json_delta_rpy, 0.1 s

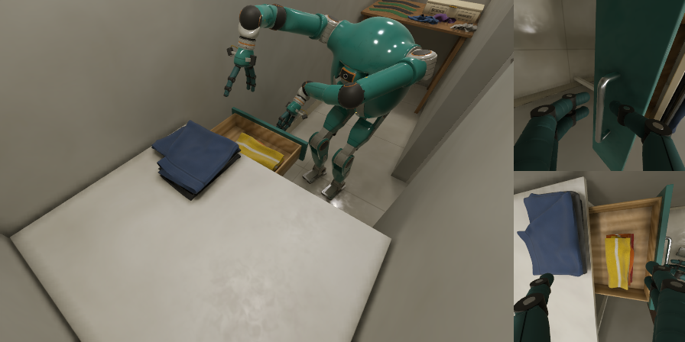R 709 -130 1010, 28 6 -96, -93 -23 -28, 126, tips 0 -75 146, 12 73 146, -12 74 146. L 489 -105 731, 72 -1 -69, 68 17 71, 28, tips 0 23 145, 12 -22 147, -12 -22 147. Base. Camera 1181 544 1490, -42 -50 -76, -78 63 2

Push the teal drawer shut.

{"left": {"position": {"x": 1.7, "y": -0.2, "z": -1.3}}}
